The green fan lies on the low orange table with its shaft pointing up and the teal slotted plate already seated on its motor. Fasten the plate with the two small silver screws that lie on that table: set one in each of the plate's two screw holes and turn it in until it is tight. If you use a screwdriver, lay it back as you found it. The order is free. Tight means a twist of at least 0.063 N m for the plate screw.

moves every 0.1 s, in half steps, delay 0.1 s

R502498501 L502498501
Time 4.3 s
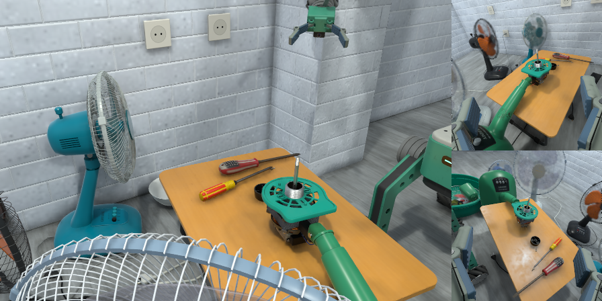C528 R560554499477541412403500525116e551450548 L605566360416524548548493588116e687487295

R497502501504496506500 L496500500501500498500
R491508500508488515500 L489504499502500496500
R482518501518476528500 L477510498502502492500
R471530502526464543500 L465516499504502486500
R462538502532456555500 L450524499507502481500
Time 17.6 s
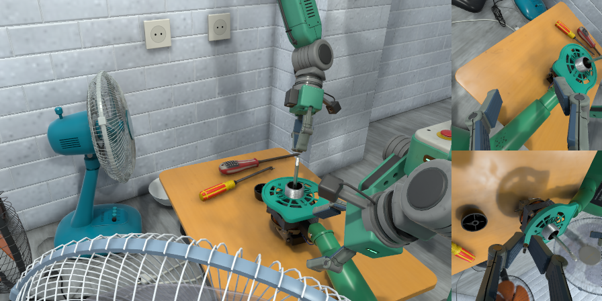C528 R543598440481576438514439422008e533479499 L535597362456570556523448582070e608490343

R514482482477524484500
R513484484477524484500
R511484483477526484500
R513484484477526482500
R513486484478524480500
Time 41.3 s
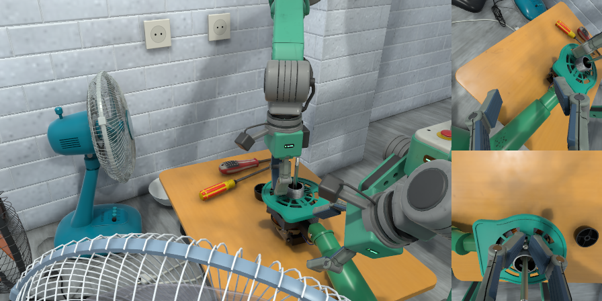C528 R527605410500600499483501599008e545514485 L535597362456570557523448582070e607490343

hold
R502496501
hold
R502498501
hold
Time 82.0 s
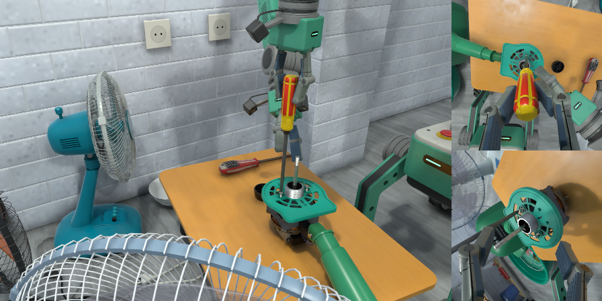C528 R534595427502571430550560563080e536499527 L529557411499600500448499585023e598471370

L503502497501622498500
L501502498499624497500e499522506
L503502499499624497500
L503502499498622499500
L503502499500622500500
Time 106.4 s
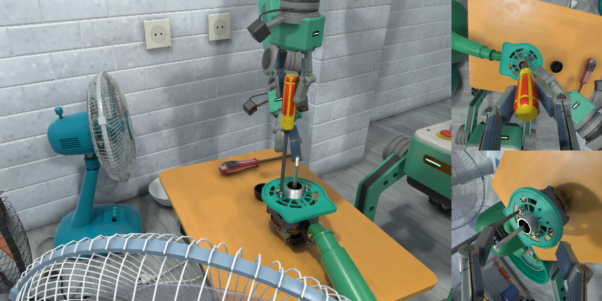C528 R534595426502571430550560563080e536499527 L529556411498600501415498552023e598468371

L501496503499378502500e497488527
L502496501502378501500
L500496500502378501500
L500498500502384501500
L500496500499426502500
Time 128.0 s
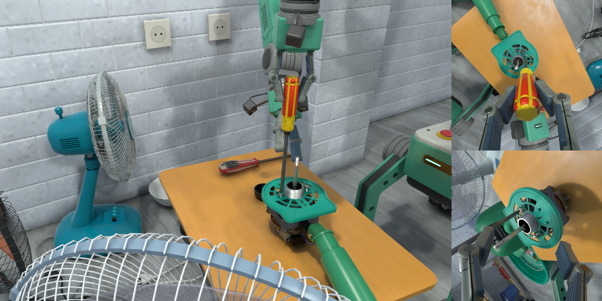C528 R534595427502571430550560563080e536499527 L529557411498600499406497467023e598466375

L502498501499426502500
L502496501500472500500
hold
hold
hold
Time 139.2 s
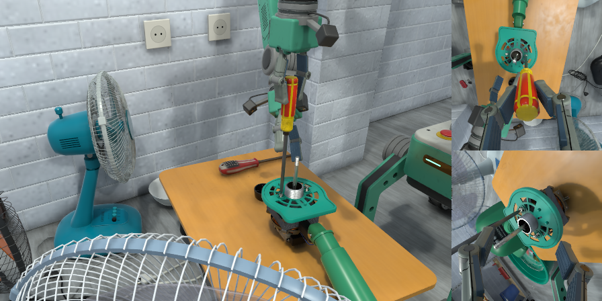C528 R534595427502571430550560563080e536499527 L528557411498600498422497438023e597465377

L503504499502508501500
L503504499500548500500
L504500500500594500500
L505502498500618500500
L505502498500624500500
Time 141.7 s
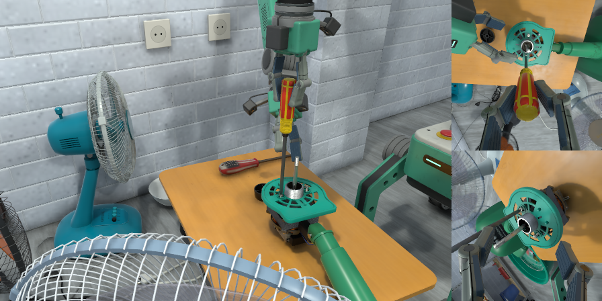C528 R534595427502571430550560563080e536499527 L528558411499600497549498413023e598480369

L503490499500456500500
L502492496502406501500
L503496497502382501500e496492514
L502496496502378501500
L503494499499378502500
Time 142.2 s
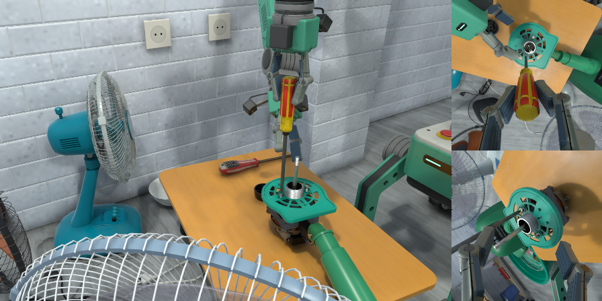C528 R534595426502571430550560563080e536499527 L528558410501600498591498458023e598477370

L505496498499378502500
L505496498501378503500
L503496497502378501500
L504496500502378501500
L504496500501378503500
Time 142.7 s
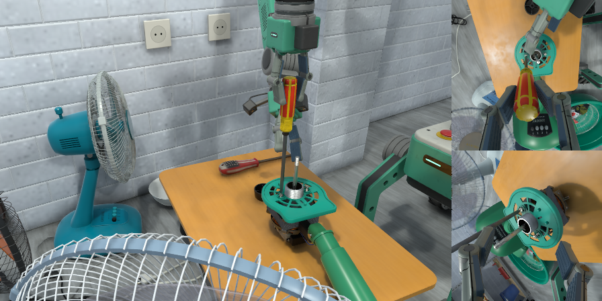C528 R534595426502571430550560563080e536499527 L528558410502600500570499572023e598476370

L504496500501378503500
L504496500502378501500
L504496500502378501500
L504496502502378501500
L504496502500376500500
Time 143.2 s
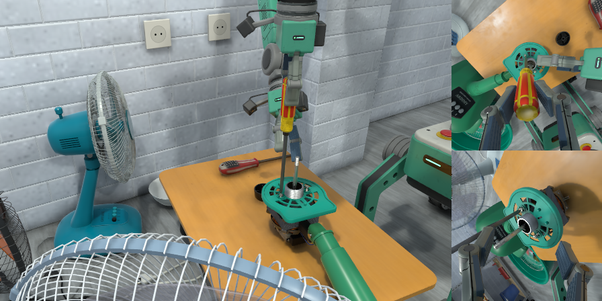C528 R534595427502571430550560563080e536499527 L529557410499600502477498597023e598472369

L504496502500376500500e499484517
L504494502499378502500
L501494503501378503500
L502496501502378501500
L502498501502376501500
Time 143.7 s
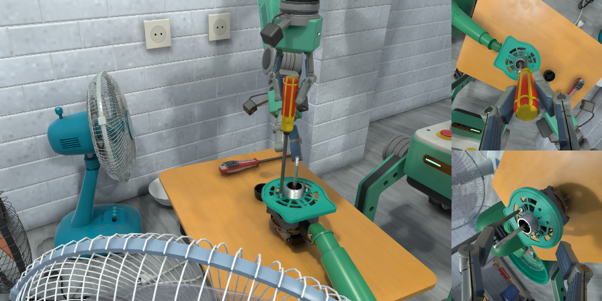C528 R534595427502571430550560563080e536499527 L529557411497600501402497522023e598467373

L500496500499376502500
L499496502499386502500
L502496501500428500500
L503496499502472501500
hold
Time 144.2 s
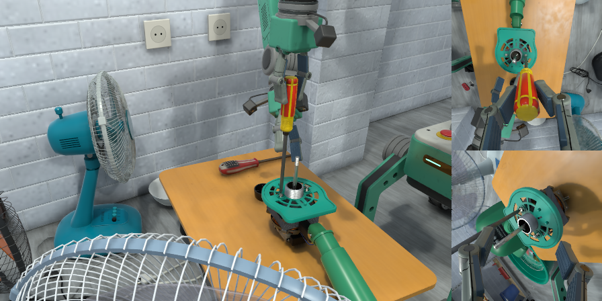C528 R534595427502571430550560563080e536499527 L528558411498600498421497438023e597465376

hold
L504502502
L504506500498508499500
L504504500498550499500
L505502498500594500500
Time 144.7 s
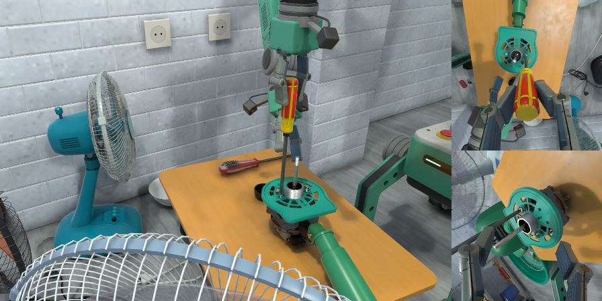C528 R534595427502571430550560563080e536499527 L529558411497600498418497443023e597466376

L505502498500618500500
L503502497500624500500e499522487
L503502497501624498500
L503502497500624500500
L503502497500624500500
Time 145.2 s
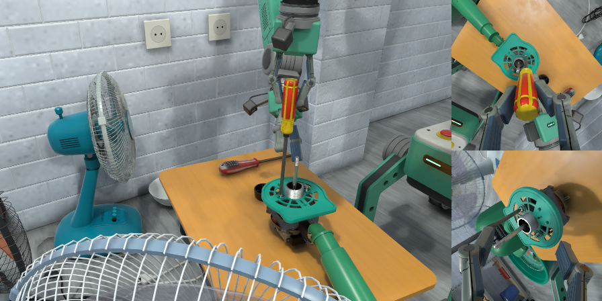C528 R534595427502572430550560563080e536499527 L529558411498600501410498544023e598469371

L502502496501624498500
L501502498501624498500
L503502499500624500500
L503502499500624500500
L501502498501624498500
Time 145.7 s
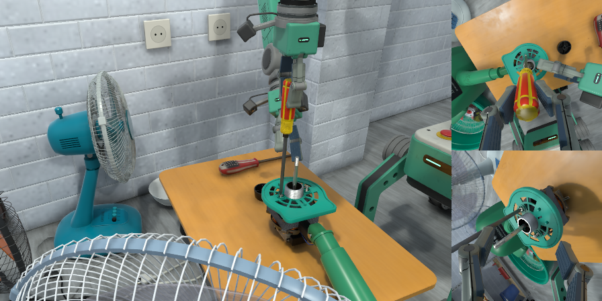C528 R534595427502571430550560563080e536499527 L529558410500600501500499600023e598475369

L500502500501624498500
L502502501501624498500
L502502501500624500500
L502502501501624498500e500514511
L502502501501624498500
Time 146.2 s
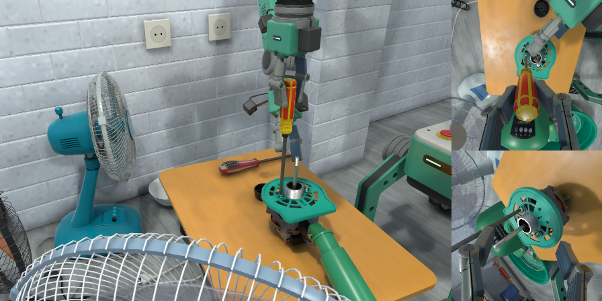C528 R534595427502571430550560563080e536499527 L528558410501600499590499543023e598478370

L503502503499624497500
L503502503498626499500
L504502502499626497500
L504502502501624498500
L504502502501616498500
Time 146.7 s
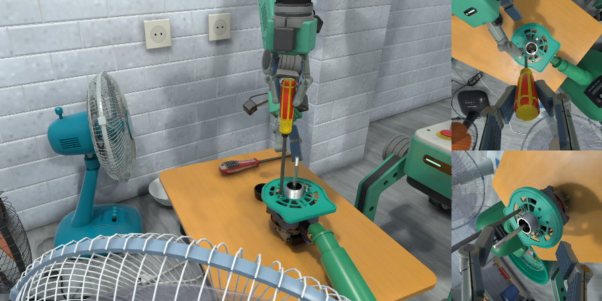C528 R534595427502571430550560563080e536499527 L528558411500600497578498438023e598479370

L504496502498574499500
L504490500500520500500
L503490497502456501500
L502492496502406501500
L501494498500384500500
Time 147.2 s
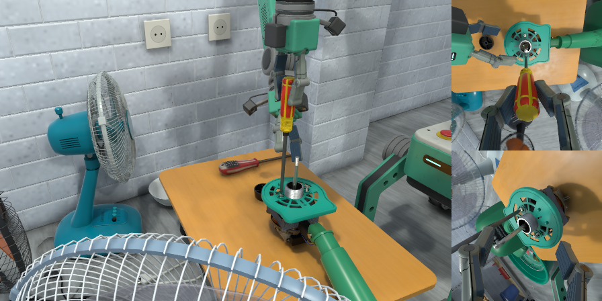C528 R534595426502571430550560563080e536499527 L528558411500600497564498423023e598479370

L503494499500378500500e502494512
L505496498501378503500
L503496497501378503500
L503498497502378501500
L505496498502378501500
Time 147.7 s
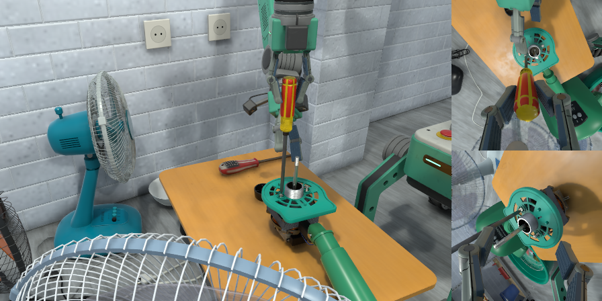C528 R534595426502571430550560563080e536499527 L528558410502600499597499523023e598477370

L505496498501378503500
L504496500501378503500
L504496500502376501500
Re499500493 L504496500500376500500e499486508
L504496500500376500500
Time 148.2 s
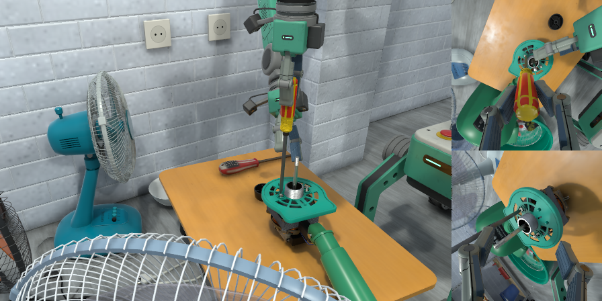C528 R534595427502571430550560563080e536499527 L529558410500600501521499598023e598474369

L504494502501378503500
L504496502502378501500
L504496502502378501500
L504496502502376501500
L503496503499378502500
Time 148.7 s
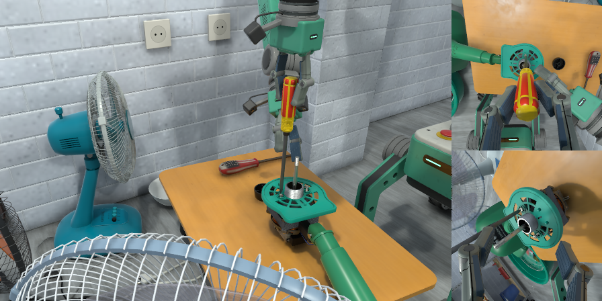C528 R534595427502571430550560563080e536499527 L529558411498600502421498562023e598469370

L501496503500378500500e500486526
L501496503502378501500
L500496500501376503500
L502498501499384502500
L501496498500428500500
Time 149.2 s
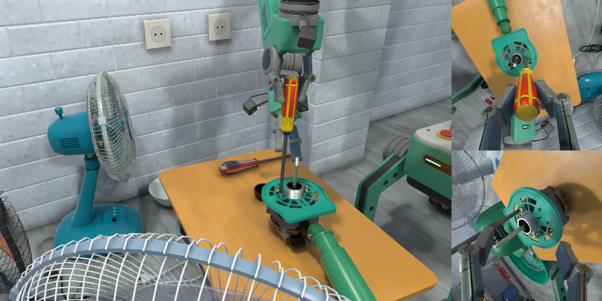C528 R534595427502571430550560563080e536499527 L529558411497600499410497456023e597465376

L501496498500472500500
L503496499
hold
hold
hold
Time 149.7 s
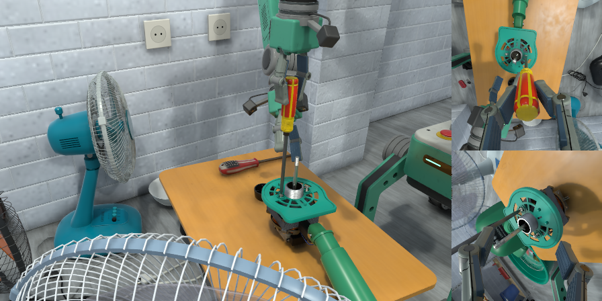C528 R534595427502571430550560563080e536499527 L529558411497600498422497438023e597464377

L502498501
L502502501502500501500
L502504501502508501500
L503502499500550500500
L504500500501594498500
L503502497501618498500
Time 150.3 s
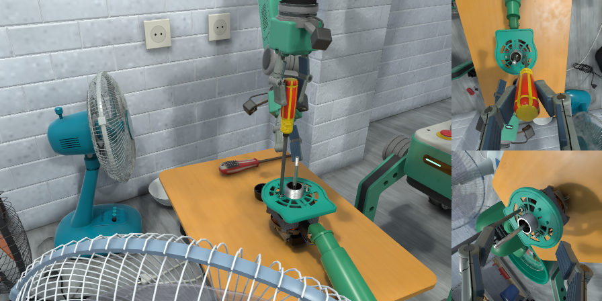C528 R534595427502571430550560563080e536499527 L529558411497600499405497468023e597467375

L504502495501624498500
L504502495501624498500
L504502495501624498500
L503502497500624500500
L503502497500624500500e499520497
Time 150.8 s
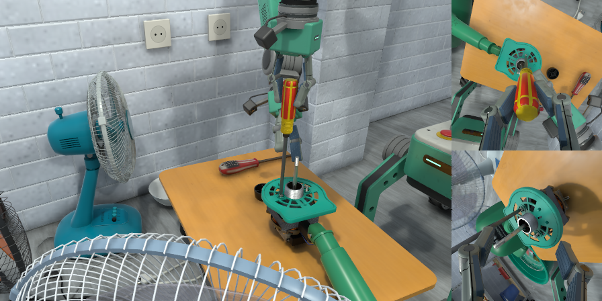C528 R534595427502571430550560563080e536499527 L529559411499600501430499571023e598471371

Re495490487 L502502496501624498500
L501502498501624498500
L503502499500624500500
L503502499500624500500
L500502500500626500500
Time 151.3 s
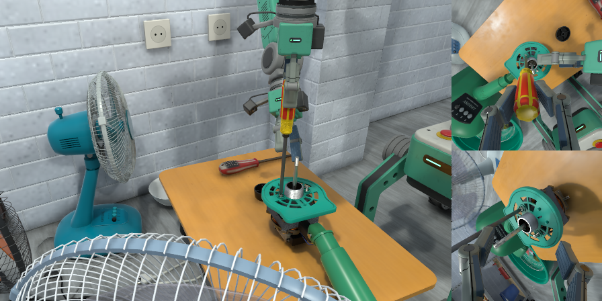C528 R534595426502571430550560563080e536498526 L528559410501600500533500595023e598475370

L500502500501626498500
L502502501500624500500
L502502501500624500500
L502502501501624498500
L501502503501624498500
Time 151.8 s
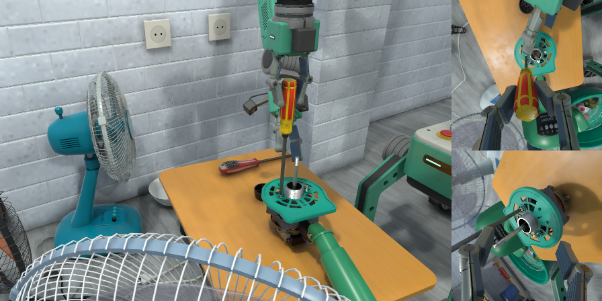C528 R534595426502571430550560563080e536498526 L528559410501600498599499511023e598478371

L503502503500624500500
L503502503500626500500
L504496502501626498500
L504490502501608498500
L503490499500524500500
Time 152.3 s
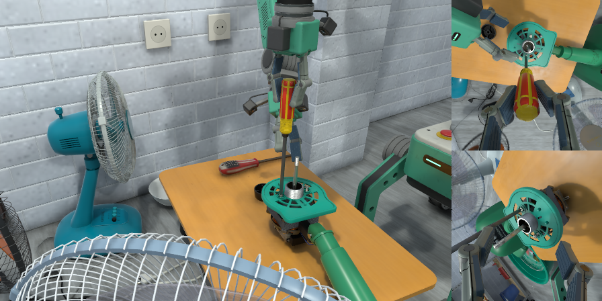C528 R534595426502571430550560563080e536498526 L528558411500600497556498417023e598480370

L501492498500432500500e498494514
L503496497502388501500
L503494497501378503500
L503494497501378503500
L503496497500378500500
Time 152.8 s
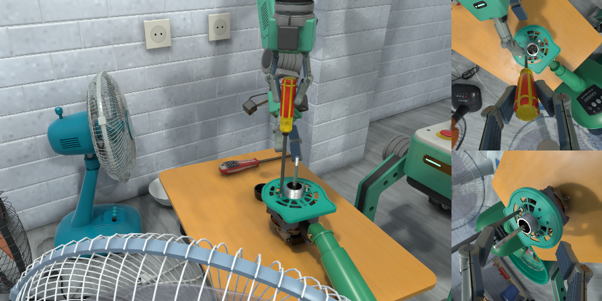C528 R534595427502571430550560563080e536498527 L528558410501600498600499490023e598477370

L503498497500378500500
L503496497501378503500
L504494500501378503500
L504496500502378501500
L506498501502378501500
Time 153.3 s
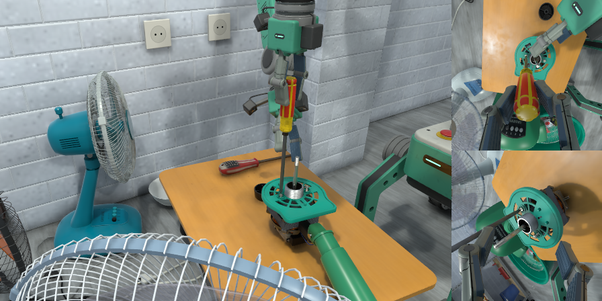C528 R534595426502571430550560563080e536499527 L528558410501600500553499585023e598475370

L504496500501376503500
L504494500499376502500
L504496502502378501500
L504498502502378501500e499486513
L504496502502376501500
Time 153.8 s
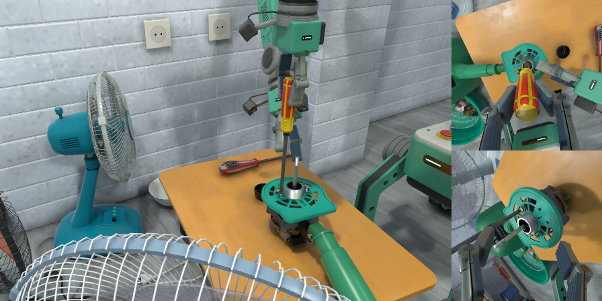C528 R534595427502572430550560563080e536498527 L529558411499600501446498584023e598471370

L503494503500378500500
L503498503500378500500
L502496501499378502500
L502496501501376503500
L502496501501378503500
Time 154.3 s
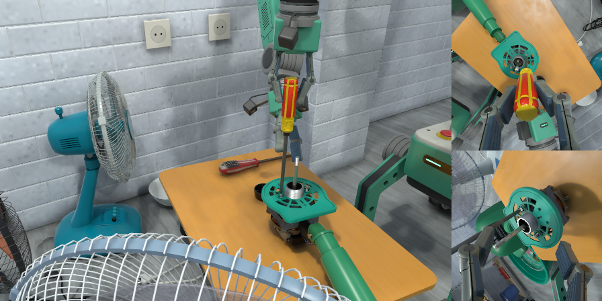C528 R534595426502571430550560563080e536498526 L529558411497600500401497488023e598467374

L500496500502386501500
L500496500500426500500
L502496501500472500500
L503496499
hold
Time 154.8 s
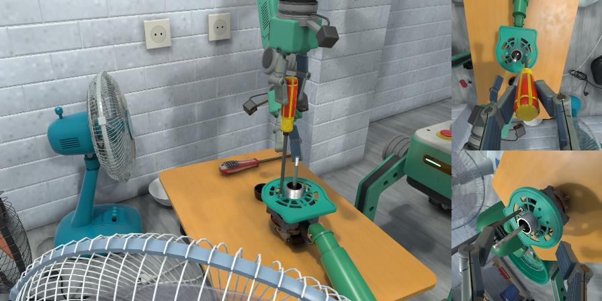C528 R534595427502571430550560563080e536498527 L528558411498600499422497438023e597465376

hold
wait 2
L503498499
L501502498
L501504498500508500500
L504502500500548500500
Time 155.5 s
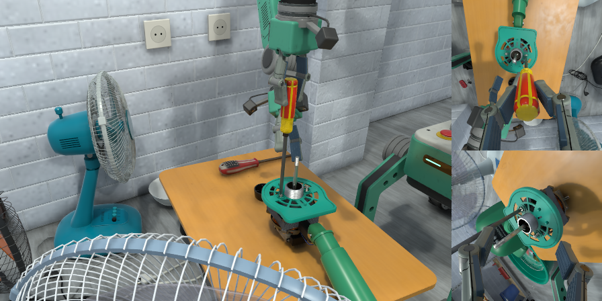C528 R534595427502571430550560563080e536498527 L528559411498600499418497443023e597466376

L507502499500594500500e499512491
L505502498500618500500
L505502498500624500500
L505502498500624500500
L503502497500624500500
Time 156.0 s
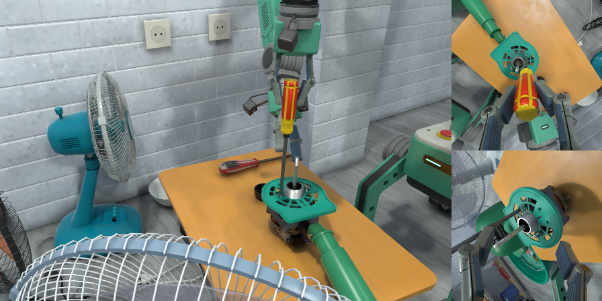C528 R534595426502571430550560563080e536498526 L529559411498600500410498544023e598469372

L503502499500624500500
L501502498501624498500
L501502498501624498500
L503502499500624500500
L503502499500624500500
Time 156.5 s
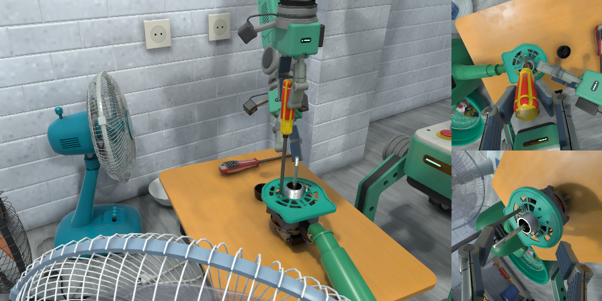C528 R534595427502571430550560563080e536498526 L529559410500600501489499599023e598474370

L501502498501624498500
L500502500501624498500
L502502501500624500500
L502502501500624500500
L500502500501624498500
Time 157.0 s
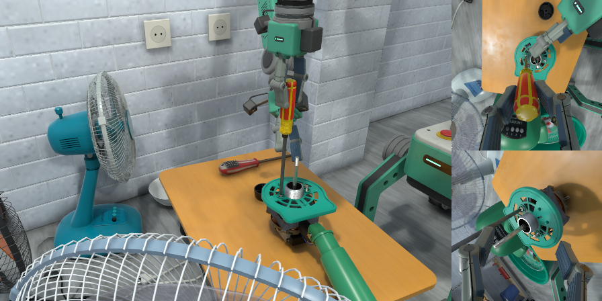C528 R534595427502571430550560563080e536498526 L528559410501600499585499553023e598478370

L501502503499624497500
L503502503498624499500
L503502503500624500500e499508506
L502502501501626498500
L503496503498626499500
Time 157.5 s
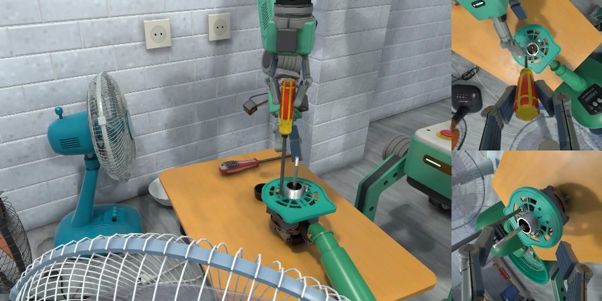C528 R534595427502571430550560563080e536498526 L528559410501600498585498447023e598479371

L503490503498608499500
L504490502500524500500
L503492499502432501500
L502496496502388501500
L502494496502378501500
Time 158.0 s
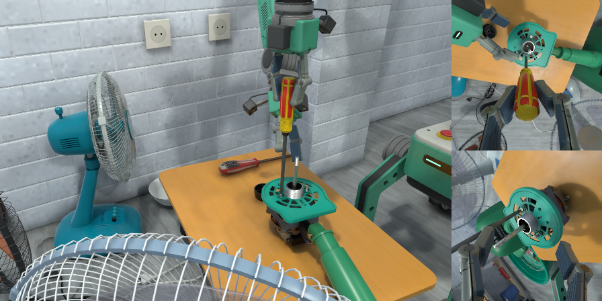C528 R534595426502571430550560563080e536498526 L528558411501600497586498448023e598479370

L505496498501378503500
L505496498499378502500e499490508
L503496497502378501500
L503494497502378501500
L505496498501378503500
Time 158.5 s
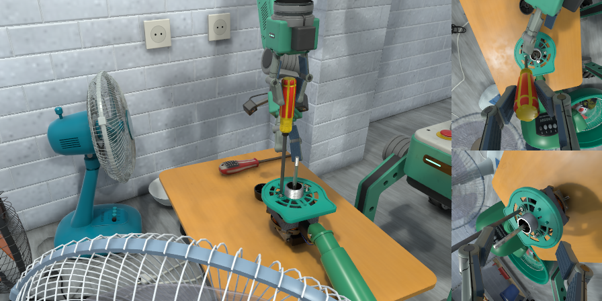C528 R534595427502571430550560563080e536498527 L528558410502600500584499554023e598476370

L504496500499378502500
L506496501502378501500
L506496501502378501500
L504496500502376501500
L504496502501376503500
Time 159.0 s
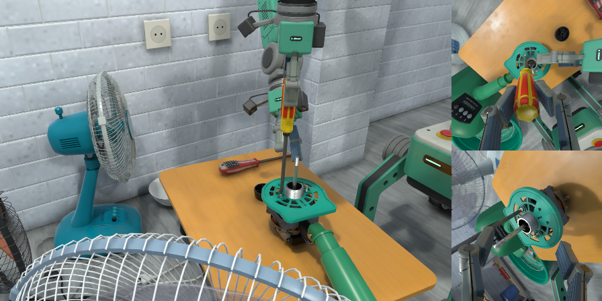C528 R534595426502571430550560563080e536498527 L529558410500600502477498597023e598473369

L504496502499378502500
L504496502500378500500e499486517
L504496502502378501500
L503496503501376503500
L501496503501378503500
